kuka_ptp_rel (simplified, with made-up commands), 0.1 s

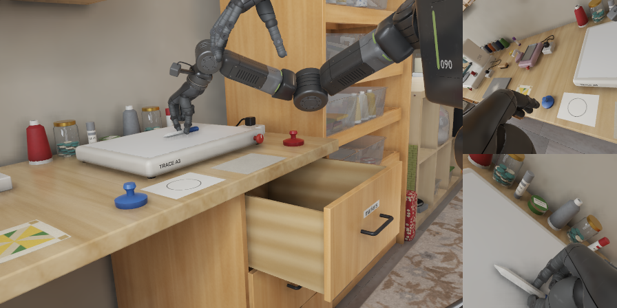R joints 57 40 -25 81 20 -91 52, 634 -428 292, 0 0 -100, 71 -70 1, 3, tips 15 33 124, 16 59 126, 6 44 74, -10 40 66, -22 39 60. L joints 119 8 -83 100 74 -97 90, 478 -53 488, 0 0 -100, -100 0 0, 96, tips 15 12 123, 21 -106 124, 4 -106 125, -13 -107 122, -28 -104 102. Torso joints 188. Camera 568 703 484, -6 -97 -24, -100 7 -6

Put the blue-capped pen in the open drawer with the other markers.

R: PTP_REL {A1 0.12, A2 0.13, A3 0.11, A4 0.65, A5 0.13, A6 -0.71, A7 0.03}
R: GRIP(0.3)
R: SET_thumb({thumb_x 0.0, thumb_y -3.1, thumb_z -0.9})
